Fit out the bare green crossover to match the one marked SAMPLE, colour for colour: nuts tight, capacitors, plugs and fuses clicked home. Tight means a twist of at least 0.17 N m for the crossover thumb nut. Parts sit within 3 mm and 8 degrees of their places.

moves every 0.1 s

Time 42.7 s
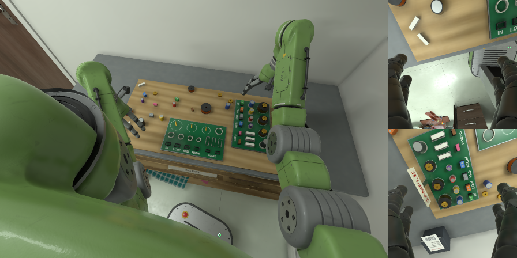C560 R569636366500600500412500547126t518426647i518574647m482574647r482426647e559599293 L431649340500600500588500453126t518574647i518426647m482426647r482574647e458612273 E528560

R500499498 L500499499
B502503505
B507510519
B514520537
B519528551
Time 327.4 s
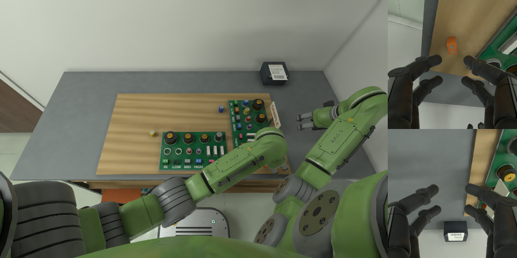C560 R614651341500594534400500500037t518473646i518526646m482526647r482474647e568625267 L579669309542590513470500595030t518523646i518477647m482477646r482523646e485621264 E500560

hold
L498506499500492500500i500501500m500501500r500499500
L497513499500486500500t500496500i500505500m500504500r500495500
L497512499501489500500
L498507499501495500500t500496500i500505500m500504500r500495500
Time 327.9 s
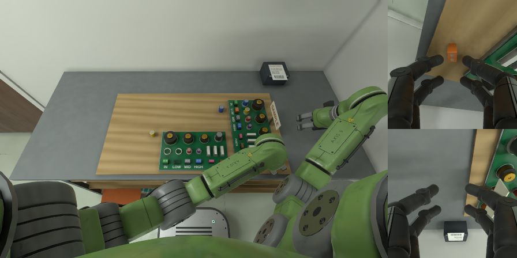C560 R614651341500594534400500500037t518473646i518526646m482526647r482474647e568625267 L578673310539590519457500590024t518520646i518480647m482480646r482519646e485622263 E500560

L499504499500498500500t500496500i500505500m500504500r500495500
Lt500496500i500505500m500504500r500495500
Lt500496500i500505500m500504500r500495500
Lt500496500i500505500m500504500r500495500
Lt500496500i500505500m500504500r500495500
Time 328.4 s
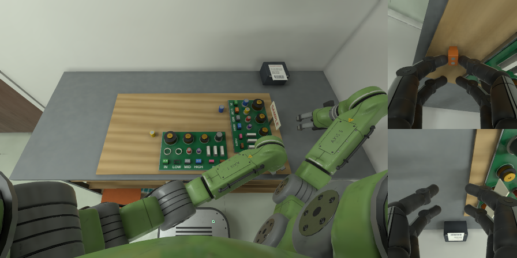C560 R614651341500594534400500500037t518473646i518526646m482526647r482474647e568625267 L578674310539590520455500590013t518515646i518486647m482485646r482513647e485622262 E500560

Lt500501500i500501500m500504500r500495500
Lt500501500m500505500r500495500
L499499499m500505500r500495500
Lm500505500r500496500
Lm500505500r500497500
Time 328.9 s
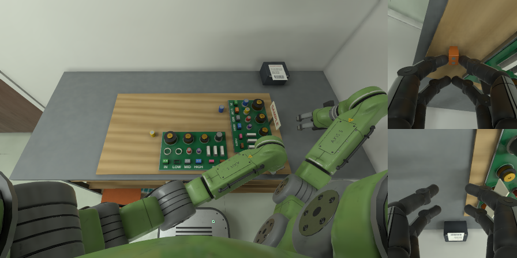C560 R614651341500594534400500500037t518473646i518526646m482526647r482474647e568625267 L578674310539590520455500590013t518516647i518487647m482491647r482506647e485622262 E500560

R500498497 Lt500498499i500503499m500501499r500498499
R503494491500503500500 Lt500486494i500520491m500518491r500481490
R508490482500507500500 Lt500475487i500536479m500532478r500466477
R515491470500512500500 L499497499t500468481i500543468m500541468r500459466
R520495460500515500500 L498493499
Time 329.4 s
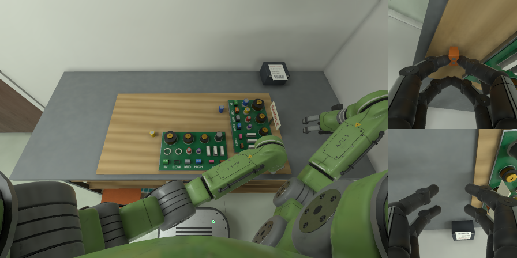C560 R618648333503594534401500510037t518473646i518526646m482526647r482474647e567625263 L578674309539590520455500590008t518513646i518490646m482494645r482503646e485622262 E500560

R520499459500516500500 L493485499500501500500
R519502463499515500500 L485478499500502500500t500470482
R514506472499511500500 L468477500500504500500
R509508481499507499500 L451481501500507500500
R503505490500504499500 L442485502500508500500
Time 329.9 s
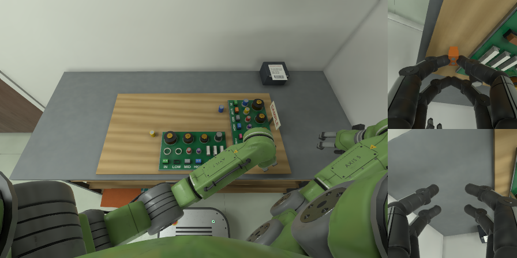C560 R627651316511594532406500533037t518473646i518526646m482526647r482474647e565627256 L565664310541590517461500592007t518512646i518489646m482494645r482503645e474623260 E500560

L440489501500508500500
L440493500500509501500
L440495501500509501500
R500500499 L441497501499509501500
L441498501499509501500
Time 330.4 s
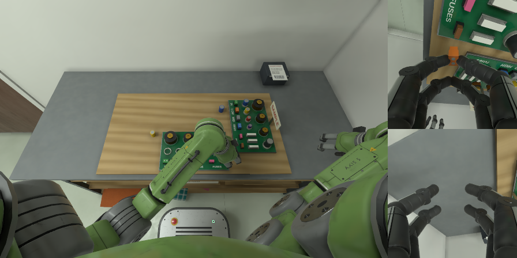C560 R628651316512594532406500534037t518473646i518526646m482526647r482474647e565628256 L533660311543590511477500597007t518512646i518490646m482494645r482503645e455625251 E500560

L444499501500508501500
L448500500500507501500
L450502500500507501500
L452503500500507501500
L454504501500507501500
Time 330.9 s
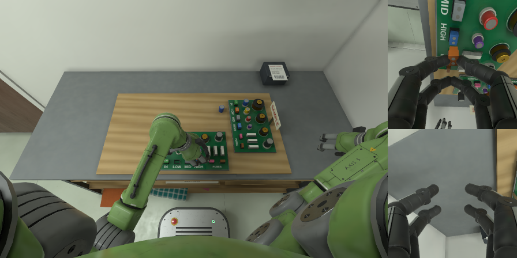C560 R628651316512594532406500534037t518473646i518526646m482526647r482474647e565628256 L505660311544590505490499600007t518512646i518490646m482494645r482503645e448624240 E500560

L456504501500506500500
L459506500500505500500
L464509500500505501500e503503497
Re501500500 L476514500500504501500e503507500
L487517500
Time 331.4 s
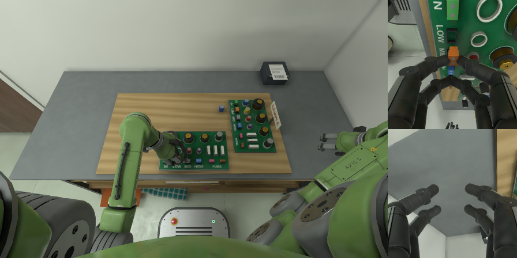C560 R628650316512594532406500534037t518473646i518526646m482526647r482474647e565627256 L486664312545590501500499600007t518512646i518490646m482494645r482503645e449625237 E500560

L494513499
L498506499
hold
hold
hold
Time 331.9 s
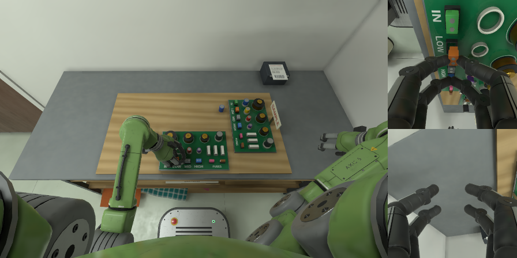C560 R628650316512594532406500534037t518473646i518526646m482526647r482474647e565627256 L485667312544590500500499600007t518512646i518490646m482494645r482503645e449626236 E500560

L500502498
L501504497
L500503498
L500503499
L500504499
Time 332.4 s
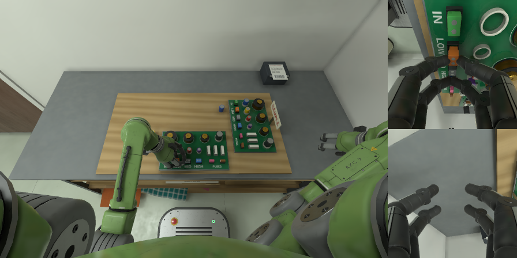C560 R628650316512594532406500534037t518473646i518526646m482526647r482474647e565627256 L485669311544590500500499600007t518512645i518489646m482494645r482503645e448626236 E500560

L499505499500501500500
L499506499
L500507499
hold
hold
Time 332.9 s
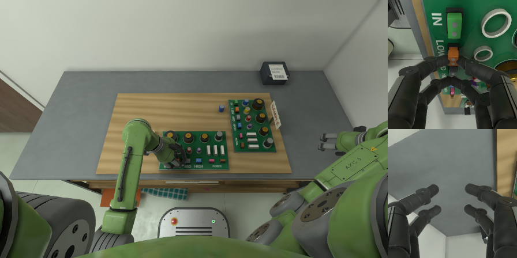C560 R628650316512594532406500534037t518473646i518526646m482526647r482474647e565627257 L485671311544590500501499600007t518512645i518489646m482494645r482503645e448627236 E500560

hold
L499506499
L499508499
L499510499
L499511498
L500508498
